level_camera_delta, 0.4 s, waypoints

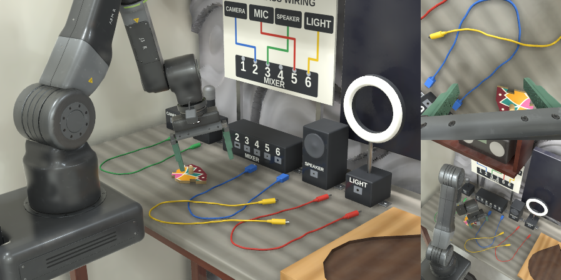R -31 597 1400, 19 98 -1, -98 19 -10, 110. Base. Camera 679, -1 36 93, 100 3 0

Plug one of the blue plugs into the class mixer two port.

R556500508552543502500 B500500500
